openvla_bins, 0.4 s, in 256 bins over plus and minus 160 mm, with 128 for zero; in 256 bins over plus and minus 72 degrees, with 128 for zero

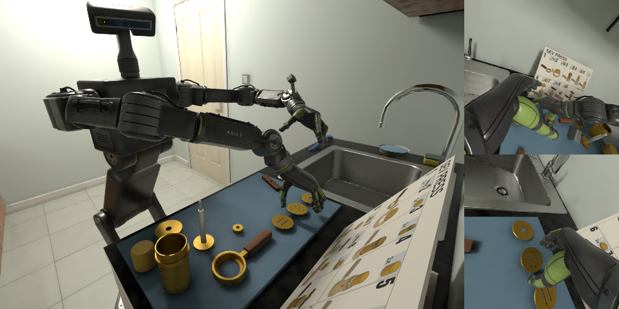R 197 146 631, 2 93 37, 100 0 -6, 73, tips 15 3 125, 21 91 126, 4 91 125, -12 91 122, -28 91 108. L 213 -72 665, -52 68 -52, -81 -20 55, 96, tips 15 12 123, 21 -106 124, 4 -106 125, -13 -107 122, -28 -104 102. Base. Camera 420, -3 -93 -37

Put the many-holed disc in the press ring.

131 146 137 128 128 128 196 128 128 128 128 128 128 128 128 128 128 128 128 128 128 128 127 128 128 128 128 128 255 128 128 128 128 128 128 128 128 128 128 128 128 128 128 128 128 128 128
